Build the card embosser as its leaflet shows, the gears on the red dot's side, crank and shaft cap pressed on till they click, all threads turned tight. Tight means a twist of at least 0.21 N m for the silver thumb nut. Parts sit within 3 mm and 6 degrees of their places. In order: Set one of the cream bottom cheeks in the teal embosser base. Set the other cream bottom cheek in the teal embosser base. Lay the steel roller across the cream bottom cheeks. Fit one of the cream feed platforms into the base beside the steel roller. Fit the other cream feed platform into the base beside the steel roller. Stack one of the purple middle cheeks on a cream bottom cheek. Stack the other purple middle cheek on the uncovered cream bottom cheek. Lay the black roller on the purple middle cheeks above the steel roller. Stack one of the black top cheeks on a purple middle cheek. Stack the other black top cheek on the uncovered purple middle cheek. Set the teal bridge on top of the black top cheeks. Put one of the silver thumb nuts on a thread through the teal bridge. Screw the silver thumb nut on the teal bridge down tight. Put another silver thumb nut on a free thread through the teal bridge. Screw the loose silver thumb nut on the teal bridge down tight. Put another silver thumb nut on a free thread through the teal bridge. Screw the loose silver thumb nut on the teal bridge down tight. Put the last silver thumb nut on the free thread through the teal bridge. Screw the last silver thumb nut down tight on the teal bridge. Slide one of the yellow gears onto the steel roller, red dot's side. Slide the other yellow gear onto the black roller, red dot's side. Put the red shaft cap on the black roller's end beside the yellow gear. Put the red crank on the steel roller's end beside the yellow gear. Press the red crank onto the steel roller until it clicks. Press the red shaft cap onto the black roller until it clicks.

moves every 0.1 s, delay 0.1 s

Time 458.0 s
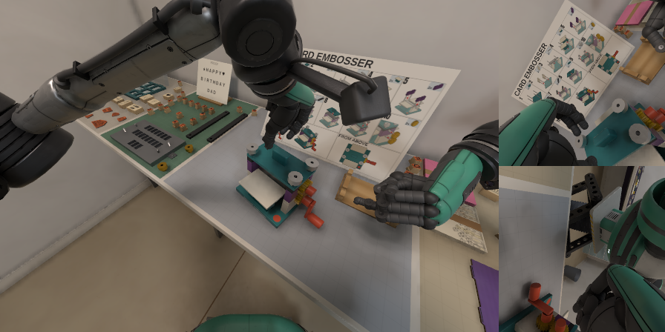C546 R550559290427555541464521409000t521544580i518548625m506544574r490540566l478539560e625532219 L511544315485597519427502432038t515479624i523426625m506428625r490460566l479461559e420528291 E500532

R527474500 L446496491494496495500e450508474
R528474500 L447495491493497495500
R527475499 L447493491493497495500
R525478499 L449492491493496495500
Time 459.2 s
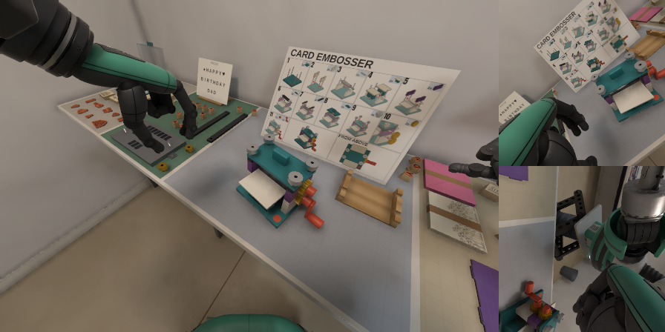C546 R572539289427555541464520409000t521544580i518548625m506544574r490540566l478539560e626532217 L466538307500600500435500424037t515479624i523428625m506428625r490460566l479461559e382534263 E500532

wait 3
L500500499
hold
hold
L500500500
hold
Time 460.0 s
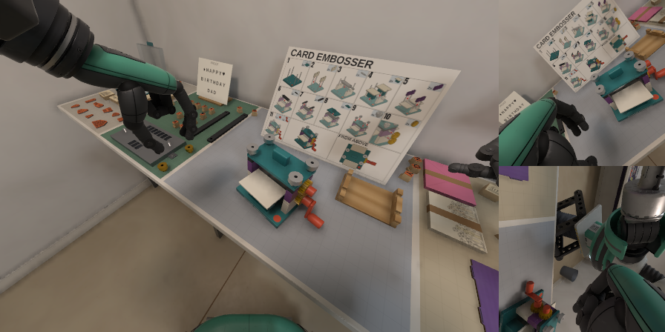C546 R572539289427555541464520409000t521544580i518548625m506544574r490540566l478539560e626532217 L466538306500600500435500424037t515479624i523428625m506428625r490460566l479461559e382534263 E500532

hold
hold
hold
hold
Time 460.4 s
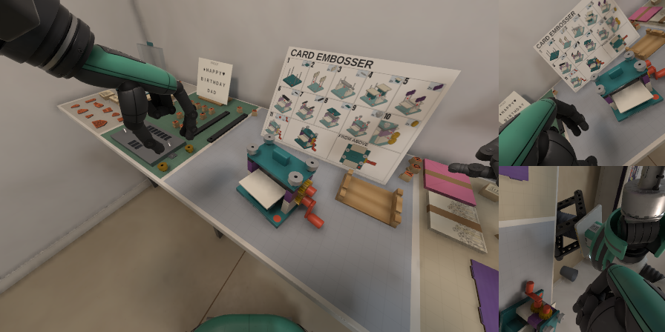C546 R572539289427555541464520409000t521544580i518548625m506544574r490540566l478539560e626532217 L466538306500600500435500424037t515479624i523428625m506428625r490460566l479461559e382534263 E500532

hold
